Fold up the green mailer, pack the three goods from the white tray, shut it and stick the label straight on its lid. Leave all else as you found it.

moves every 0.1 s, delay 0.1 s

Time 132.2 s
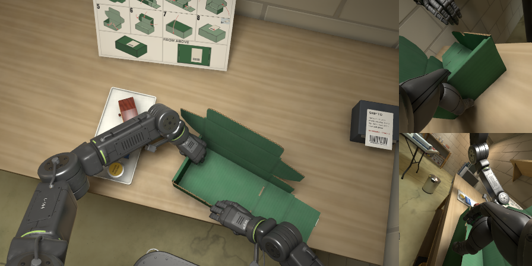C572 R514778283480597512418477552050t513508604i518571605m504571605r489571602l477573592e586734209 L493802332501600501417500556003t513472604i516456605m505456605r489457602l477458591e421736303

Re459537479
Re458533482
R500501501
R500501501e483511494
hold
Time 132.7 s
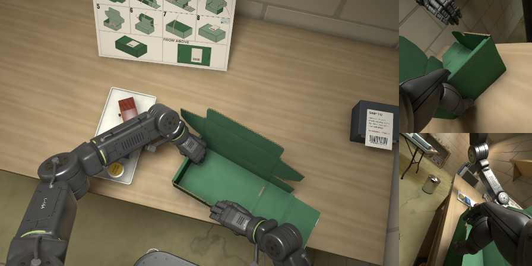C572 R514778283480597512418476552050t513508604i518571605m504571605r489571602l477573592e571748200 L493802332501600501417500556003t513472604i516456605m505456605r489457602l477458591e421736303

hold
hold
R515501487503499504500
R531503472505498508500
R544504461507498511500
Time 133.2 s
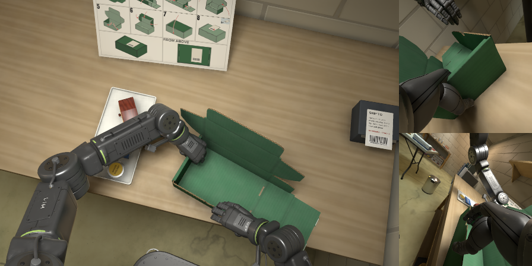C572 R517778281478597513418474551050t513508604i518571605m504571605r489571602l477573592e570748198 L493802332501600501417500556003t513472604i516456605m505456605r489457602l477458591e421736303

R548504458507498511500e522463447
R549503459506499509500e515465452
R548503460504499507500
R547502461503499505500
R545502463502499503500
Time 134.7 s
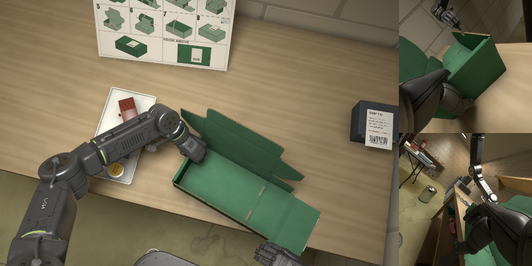C572 R542791259461590522423455546050t513508604i518571605m504571605r489571602l477573592e575734173 L493802332501600501417500556003t513472604i516456605m505456605r489457602l477458591e421736303

R499511513
R509501517499501499500
R516496521499502498500
R516495527498503498500
R512494531497503498500l499501500
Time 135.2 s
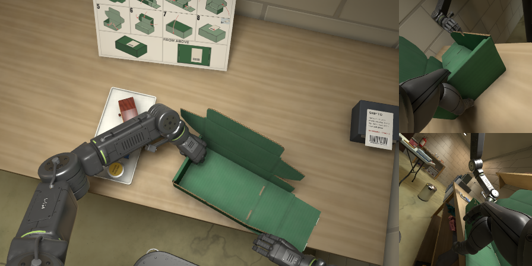C572 R543795266463590522423457547050t513508604i518571605m504571605r489571602l478573592e573740179 L493802332501600501417500556003t513472604i516456605m505456605r489457602l477458591e421736303

R504494534496503498500
R497494535495503498500l498501499
R492494534494504498500l498499499
R491494532493504498500l498501499
R496495531494503498500r500501500
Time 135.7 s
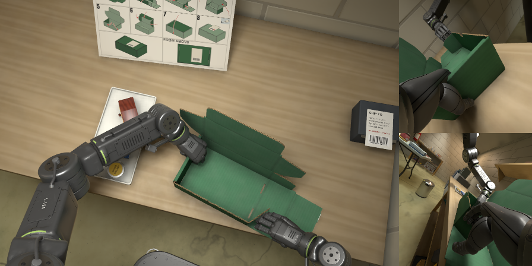C572 R544792279466593517424462553050t513508604i518571605m504570605r489570602l477572591e575743190 L493802332501600501417500555003t514472603i516456605m505456605r489458602l477458591e421736303

R500497530495502499500m499501500l500501500
R494498526493503498500m499502500
R483498520489504498500
R472498512487504497500m499503500
R467498504487504497500m500501500
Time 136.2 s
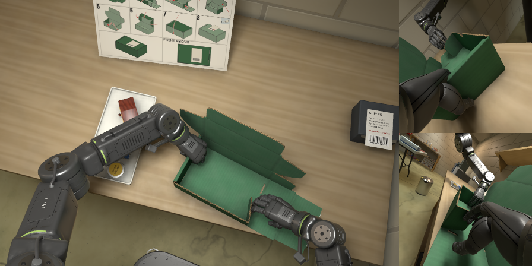C572 R541791289469595507426471560049t513508604i518570605m503570605r489571602l477573591e575745201 L493802332501600501417500556003t514472603i516456605m505456605r489458602l477458591e421736303

R467500496490504497500
R469500490492503497500
R479501491
R491498495t500498500i500504500m500502500r500502500l500502500
R509484501t500495500i501509500m500505500r500505500l500504500
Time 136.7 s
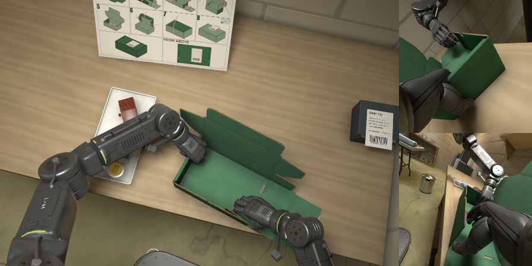C572 R529791287473596497428482567050t513508604i517569605m503571605r489571602l477573591e574746203 L493802332501600501417500556003t514472603i516456605m505456605r489458602l477458591e421736303

R524470503i501510500
R537462500500501500500i501508500m500503500
R541465495499503502500
R537478494499508506500i500499500
R530489496499512510500i500496500
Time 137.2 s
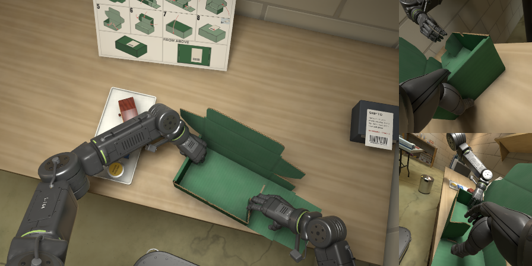C572 R541779286472596497429482568062t513503604i518580605m503576605r489576602l477577591e580740202 L493802332501600501417500556003t514472603i516456605m505456605r489458602l477458591e421736303

R526498500500516513500
R525501502500518514500
R524502505500519514500
R524502507499518514500
R524502509499518514500
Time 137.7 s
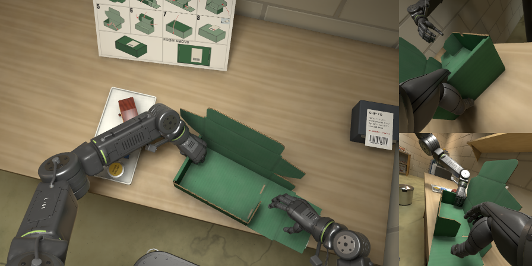C572 R552777287454589506452470583060t513503604i518576605m503576605r489576602l477577591e581738194 L493802332501600501417500556003t514472603i516456605m505456605r489458602l477458591e421736303

R525502511499518514500
R525502512500519514500e493506498
R525502514500518514500
R525502516500518514500
R525503518499518514500
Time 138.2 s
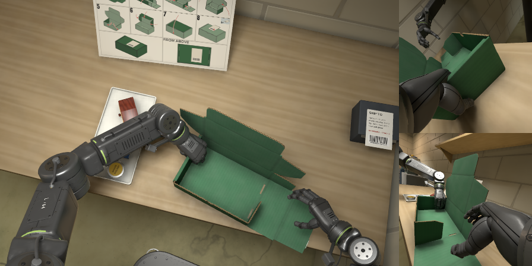C572 R563778292439577519483464592060t513503604i518576605m503576605r489576602l477577591e578741192 L493802332501600501417500556003t514472603i516456605m505457605r489458602l477458591e421736303

R526503520499519514500
R526503522500519514500
R527503523500519514500
R527504524500518514500
R527504526499518514500
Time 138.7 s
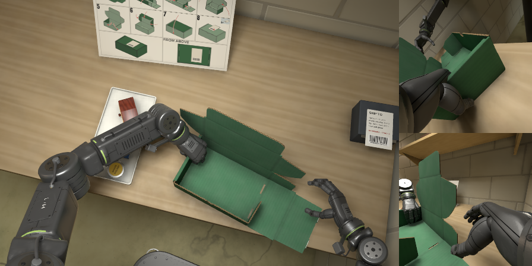C572 R574778301432563536516465592060t513503604i518576605m503576605r489576602l477577591e574745197 L493802332501600501417500556003t514472603i516456605m505456605r489458602l477458591e421736303

R526504526499517513500
R518503519499513509500
R509501511
hold
hold
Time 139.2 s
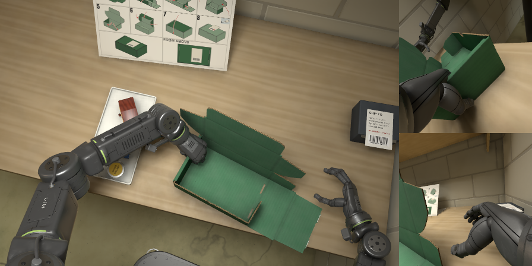C572 R582779309431554549538469587060t513503604i518576605m503576605r489576602l477577591e572748204 L493802332501600501417500556003t514472603i516456605m505456605r489458602l477458591e421736303

hold
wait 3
R498499500
hold
hold
R499500501
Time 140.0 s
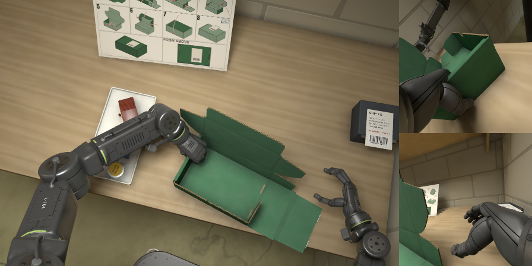C572 R582779309431554549538469587060t513503604i518576605m503576605r489576602l477577591e572748204 L493802332501600501417500556003t514472603i516456605m505456605r489458602l477458591e421736303

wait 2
R495518511500499500500
R489535522500498500500
R479542530500497500500
R470536530
R466524525
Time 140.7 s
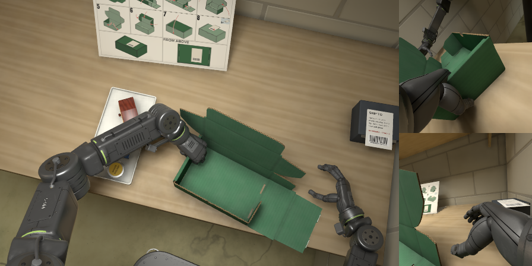C572 R579788314430553548536469588060t513503604i518576605m503576605r489576602l477577591e567750213 L493802332500600501417500556003t514472603i516456605m505457605r489458602l477458591e421736303

R467515517e487507510
R472507501
R476503487499500500500
R478501478498499502500
R476500478498499503500
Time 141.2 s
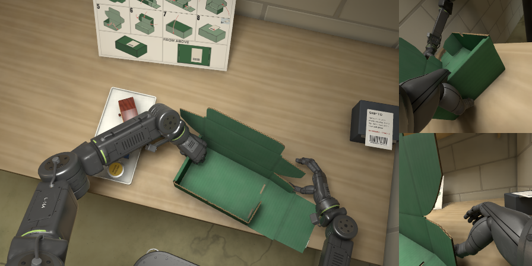C572 R566794319430554547535469588060t512503604i518576605m503576605r489576602l477577591e562753216 L493802332501600501417500556003t514472603i516456605m505457605r489458602l477458591e421736303

R473501483499499504500
R470502490499500505500t501497500m500501500r500501500l500501500
R468503498500499507500t501496500
R469504505500500508500t501498500i500498500m500498500r500498500l500499501
R472504509498500507500
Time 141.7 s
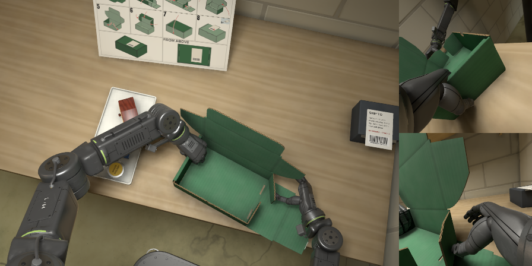C572 R555795312426550545536473589059t512504604i518576605m503577605r489577602l477577591e558756206 L493802332501600501417500556003t514472604i516456605m505457605r489458602l477458591e421736303

R477504510496502506500t501503500i500496500l500497501
R483503509494502505500t501504500r500497500l500497500
R488503508494503505500t501514500i500493500m500497500r500494500l500495500
R492502507494503504500t502524497i500488499m500493499l500496500
R493502506494503504500t502527496i499486499m500491499r500494500l500496500
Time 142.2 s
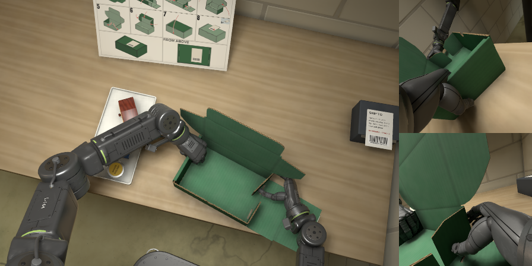C572 R546796315423546544540482590052t512507604i518571605m503574605r489572602l477573592e555757208 L493802332501600501417500556003t514472603i516456605m505457605r489458602l477458591e421736303

R494501506494503503500t502522495i499488499m500492499r500495500l500495500
R495501506494503503500t501506499i500497500m500497500l500496500
R495501505494503502500t500497501i500495500m500495500r500492500l500492500e513494502
R496501505494503501500i500495500r500491500l500491500e515493502
R496500504494503501500t500503500i500493499m500494500l500493500e515493502
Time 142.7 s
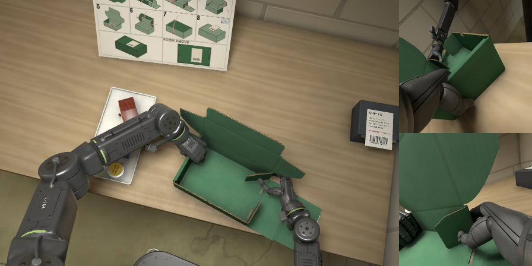C572 R544797318422546543545491589020t513529602i517559605m503564604r489564602l477565592e558756209 L493802332501600501417500556003t514472603i516456605m505457605r489458602l477458591e421736303

R496500504495502500500t501509498i500493499
R496500504496501500500t502514495i500492498m500496499
R496500504t502515494i500489497m500494499r500499500l500499500
R496499504498500500500t501513495i500487496m500494499r500496500l500496500
R496499504498500499500i500487496m500494499r500495500l500495500
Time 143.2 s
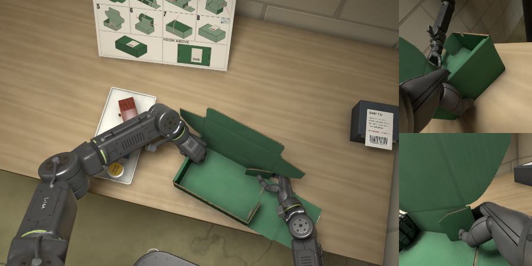C572 R543797319423548543548498588007t514536600i517554604m503557604r490557602l477558592e563753210 L493802332501600501417500556003t514472603i516456605m505457605r489458602l477458591e421736303

R496500504t501508497i500486496m500495499l500495500
R495500504t501511496i500486495m500495499r500497500
R495500504499500500500t502513495i500485495m501495499r500496498l500497500
R494500504t502515494r500495498
R494500504499499500500t502517492i499484494m501494498l500498500
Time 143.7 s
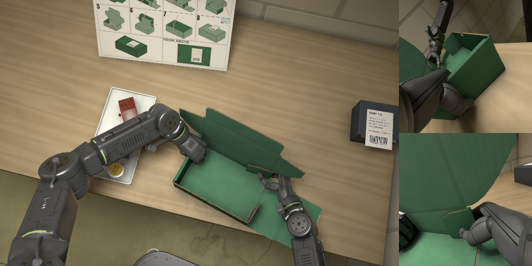C572 R543796320424549542548499588002t513537601i518551604m503552604r489552602l477552592e565752211 L493802332501600501417500556003t514472604i516456605m505457605r489458602l477458591e421736303

R497500502t502514494i499488496m500496499r500498499
R510495491t501505498i499496499m500499500r500499500l500499500
R525488479t500499500i500501500m500501500r500501500l500501500
R538482469i500501500m500502500r500502500l500502500
R543478462t499498500i500501499m500502499r500502500l500503500
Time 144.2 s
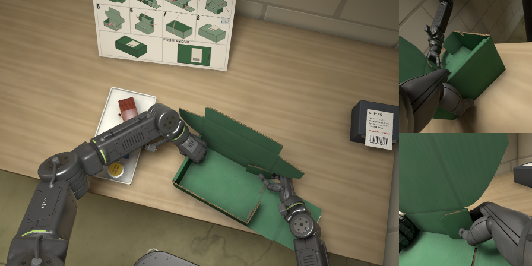C572 R545795318424550541547500588003t514536601i518552605m504552604r489552602l477551592e567751209 L493802332501600501417501556003t514472603i516456605m505456605r489458602l477458591e421736303

R542478458500500500500t500497500i500501499m500502499r500503500l500504500
R538479457t500490501i500506500m500506500r500508500l500508500
R533486453502499500500t500482503i500513501m500512501r500512500l499513500
R528493449505498501500t499477503i500518501m500516501r500516500l500518500
R524502446509496502500t499475502i500520501m500518501r501514501l500516499
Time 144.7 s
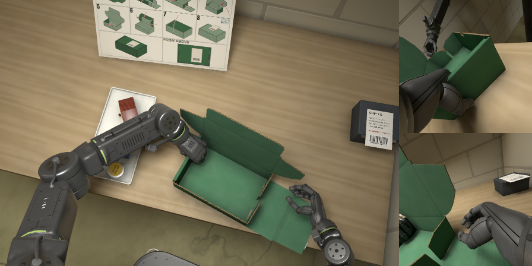C572 R563786300424550541548500588020t513527602i518559605m504560604r489560602l477561592e575744192 L493802332500600501417500556003t514472603i516456605m505457605r489458602l477458591e421736303

R521510444511496502500t500477501i500520500m500519500r501517500l501514497
R517517444512495502500t500484500i499512500m500513500r500514500l500509496
R513523444512496501500t500491500l500507497
R509527445511496501500e477508489
R506531446510496501500e482507495
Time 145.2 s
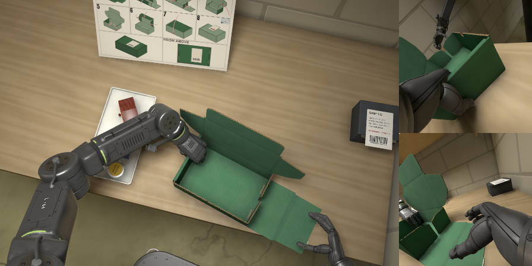C572 R572790277420542543543488590074t512496605i518584605m504583605r489583602l477581590e564747178 L493802332500600501417500556003t514472603i516456605m505457605r489458602l477458591e421736303

R503534448510496502500e486508501
R500535453509497502500e489509507
R498526468506498501500
R498515483
Rl496498501
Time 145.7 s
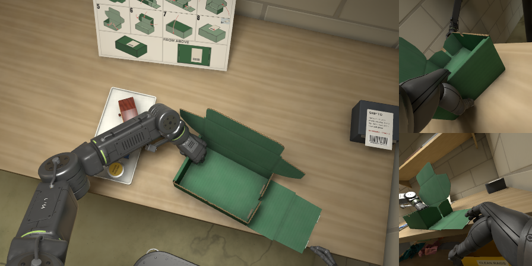C572 R573801257418535545539476589076t512495605i517584605m504584605r490584602l481585587e558750178 L493802332500600501417500556003t514472603i516456605m505457605r489458602l477458591e421736303

R499502500l498500500
hold
hold
R497517498
R494531496
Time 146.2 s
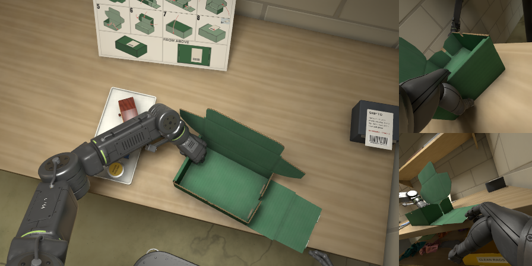C572 R573804254418534545538476589076t512495605i517584605m504584605r489584602l477582589e558750179 L493802332500600501417500556003t514472603i516456605m505457605r489458602l477458591e421736303

R488536500
R483529506500499500500
R480518512
R480507515
R487490512501500500500
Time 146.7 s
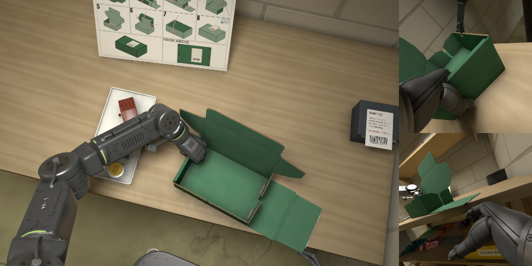C572 R567816256417534544538476589076t512495605i517584605m504584605r489584602l477582589e556754188 L493802332500600501417500556003t514472603i516456605m505457605r489458602l477458591e421736303

R494474507502500501500
R499463503504500501500
R499459504505499500500t500499500m500502500l500503499e500490472
R498461509509497497500m500503500
R496464514513495494500i501501500m500503500r500502499
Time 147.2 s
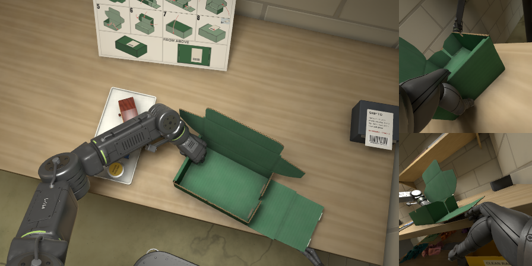C572 R565804258417532545537472588076t512495605i517584606m504583605r489582603l477583588e553753180 L493802332500600501417500556003t514472603i516456605m505457605r489458602l477458591e421736303

R495469519517493492500i501502500m500501500r501504499
R493475522519492490500t501499500i501503500m500501500r500503500l500503498
R492481523520492488500r500501500e504506519
R491485523519492487500t500498500i501503499m500501500r500501500l500502499e510503519
R490489522518492486500l500500501e511502520
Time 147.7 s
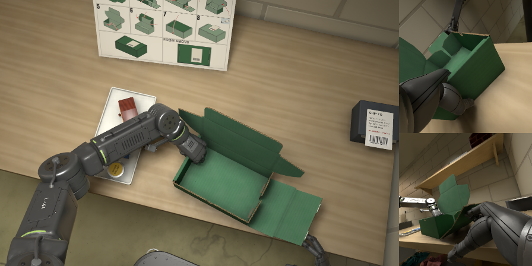C572 R562792266417532545523446581079t513493605i517584606m504585605r489586602l477585587e554753182 L493802332501600501417500556003t514472603i516456605m505457605r489458602l477459591e421736303

R490492522517492486500i501505499m500502500r500501500e513501520
R489494522517492485500r500501500l500501500e515499520
R489494523516491485500t500499500i500505498r500502500e516498521
R490495523515491485500e518496523
R491496524515491484500t500498500i500504499m500501500e516497525
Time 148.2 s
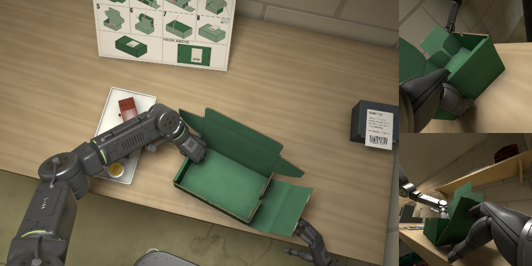C572 R559789274418538544502426567081t512492604i518588605m504587605r489587602l477586587e559753190 L493802332501600501417500556003t514472603i516456605m505457605r489458602l477459591e421736303

R491497524514491484500r500501500e516496526
R491497525514490483500m500502500r500501500l500501499e517494526
R490496526513489483500t500499500e517493527
R489496528513489483500i500499500m500501500l500501500e516492528
R486496530512489482500t500499500i499499500m500501500r500501500l500501500e515491529
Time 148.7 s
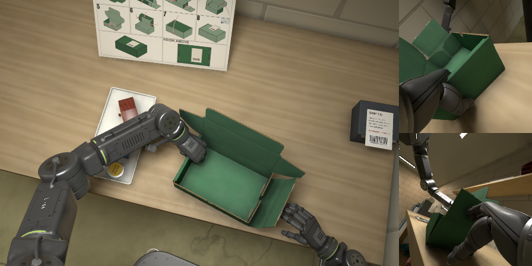C572 R554788285423548541472416546081t512490603i518592603m504589605r489589602l476587586e566751202 L493802332500600501417500556003t514472603i516456605m505457605r489458602l477459591e421736303

R485497530510489483500i499499500e513491529
R488498522507492488500i499499500
Ri500499501
hold
hold
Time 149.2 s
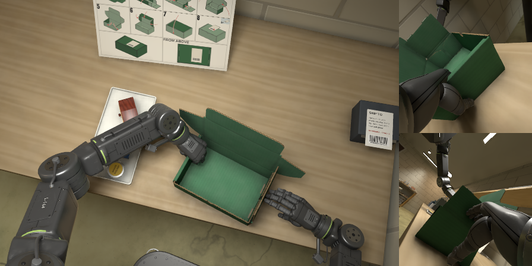C572 R550787294427557539453418531081t512490603i517590604m504589605r489590602l476588586e571748212 L493802332500600501417500556003t514472603i516456605m505457605r489458602l477459591e421736303

Rm499501500
hold
Re504496499
R499500501e511491500
Re517486501
Re520484502
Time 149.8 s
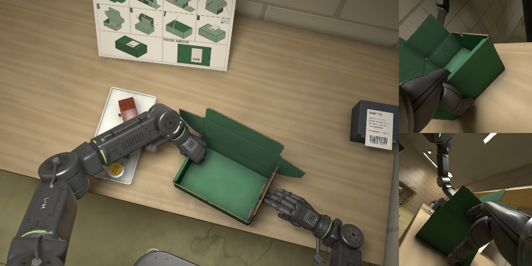C572 R550787294427557539453418531081t512490603i518589604m503590605r489590602l476588586e572747212 L493802332500600501417500556003t514472603i516456605m505457605r489458602l477459591e421736303

Re520483504
Re518484505
R500500501
hold
hold
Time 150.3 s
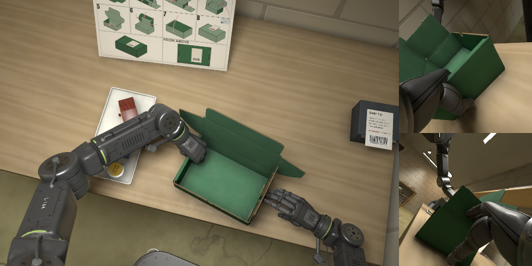C572 R550787294427557539453418531081t512490603i518589604m503590605r489590602l476588586e580741214 L493802332500600501417500556003t514472603i516456605m505457605r489458602l477459591e421736303

hold
R500499503500498496500
R499497505500497492500e502497502
R493494508498496488500m500501499e505494498
R486493510496498487500t500501500i500499500r500498500l500499500e506494495
